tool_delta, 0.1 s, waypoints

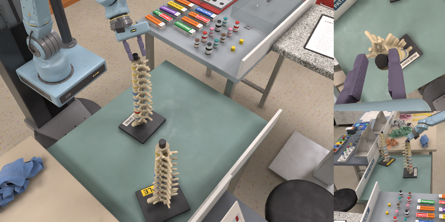R -94 603 700, 33 73 -59, -91 9 -40, 31. Base. Camera 967, 2 78 62, 100 -2 0

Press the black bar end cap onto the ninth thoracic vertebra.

R503502488500500500500 B500501500
